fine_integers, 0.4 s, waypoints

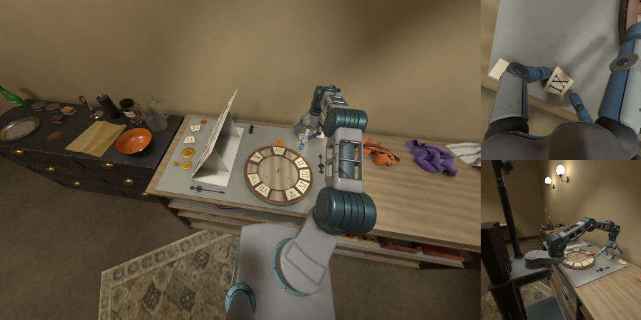R 728 -88 869, 0 0 -100, 24 97 0, 59, tips 0 -39 157, 124 0 138, 0 39 158, -124 0 138. Base. Head 10 55. Camera 11 175 1557, 57 10 -82, 17 -99 0
72821,-8814,86919,-3846,-31163,28,5912,0,-3884,15734,12393,0,13823,0,3929,15777,-12373,0,13793,0,0,0,1664,9601

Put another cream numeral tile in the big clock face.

72840,-8792,85028,-3845,-31182,28,4802,0,-3351,15638,12193,0,14023,0,3012,15577,-12173,0,13993,7,1,-2,1660,9600
